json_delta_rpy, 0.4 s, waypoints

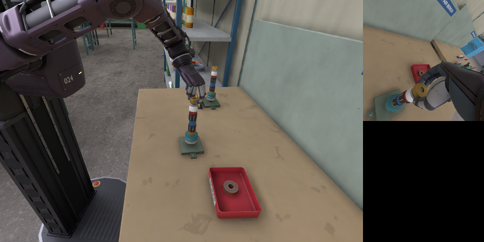R 512 49 216, 0 0 -100, 75 -66 0, 27, tips 12 18 105, 20 59 106, 4 58 105, -8 34 48, -18 34 43. Camera 521 -537 506, -7 83 -55, 99 11 3

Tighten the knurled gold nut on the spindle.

{"arm": {"position": {"x": -0.6, "y": 0.5, "z": -0.2}, "rotation": {"roll": 0.0, "pitch": 0.1, "yaw": 53.5}, "grip": 0.50, "thumb": {"thumb_x": 1.0, "thumb_y": -6.1, "thumb_z": 0.0}, "index": {"index_x": 0.0, "index_y": 7.6, "index_z": 0.0}, "middle": {"middle_x": 0.5, "middle_y": 7.9, "middle_z": 0.0}, "ring": {"ring_x": -0.9, "ring_y": -0.1, "ring_z": 6.5}, "little": {"little_x": 1.0, "little_y": -1.1, "little_z": 5.3}}}
